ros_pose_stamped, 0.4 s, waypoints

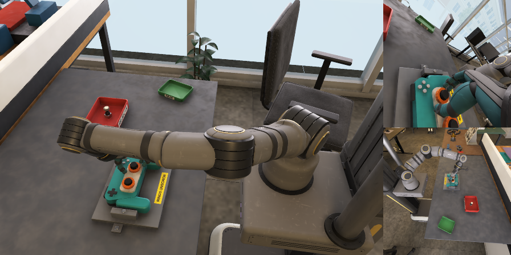R 474 61 940, 0 0 -100, -77 -64 0, 40, tips 12 14 104, 20 66 105, 5 67 105. Base. Camera 263 524 1560, 8 -71 -70, -99 -13 1
pose: {position: {x: 0.4741, y: 0.0613, z: 0.9396}, orientation: {x: 0.906, y: -0.424, z: -0.001, w: 0.001}}
gripper: {position: 0.0400}
thumb: {thumb_x: 0.0120, thumb_y: 0.0138, thumb_z: 0.1040}
index: {index_x: 0.0201, index_y: 0.0657, index_z: 0.1054}
middle: {middle_x: 0.0050, middle_y: 0.0671, middle_z: 0.1054}
base: {forward: 0.0000, left: 0.0000, turn_left: 0.000}

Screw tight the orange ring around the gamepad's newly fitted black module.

pose: {position: {x: 0.4741, y: 0.0622, z: 0.9629}, orientation: {x: 0.922, y: -0.388, z: -0.001, w: 0.001}}
gripper: {position: 0.0394}
thumb: {thumb_x: 0.0122, thumb_y: 0.0135, thumb_z: 0.1040}
index: {index_x: 0.0199, index_y: 0.0650, index_z: 0.1053}
middle: {middle_x: 0.0050, middle_y: 0.0658, middle_z: 0.1057}
